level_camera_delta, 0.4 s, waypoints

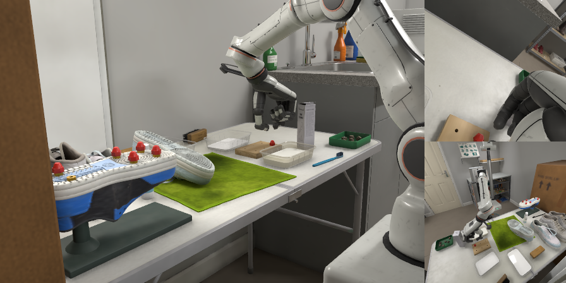R 185 302 1318, 0 100 0, 81 0 59, 9, tips 25 45 155, 25 88 157, 9 62 105, -14 57 93, -30 55 85. Base. Camera 1072, -1 24 97, 100 3 0

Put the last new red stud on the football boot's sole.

R508550510500500500501t499500500i500500500m500500500r500500499l500500500 B500500500
